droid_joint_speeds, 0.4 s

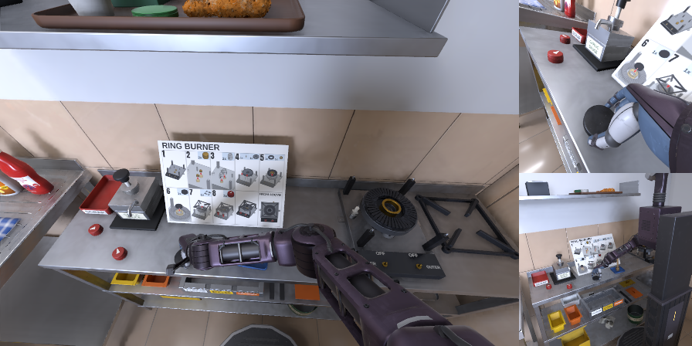R joints 50 -6 -105 75 17 -44 89, 358 259 16, -18 31 -93, 86 50 0, 34, tips 13 6 105, 12 69 105, 5 36 57, -8 34 51, -17 33 46. Torso joints 806. Base. Camera 130 4 676, 67 4 -74, 5 -100 0

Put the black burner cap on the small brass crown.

[0.07, 0.11, 0.17, 0.35, 0.06, -0.29, -0.06, 0.76, 0.000, 0.000, 0.000, 0.000, 0.000, 0.000, 0.000, 0.001, -0.007, 0.000, 0.001, -0.006, -0.001, -0.001, -0.005, -0.001, 0.000, 0.000, 0.000]
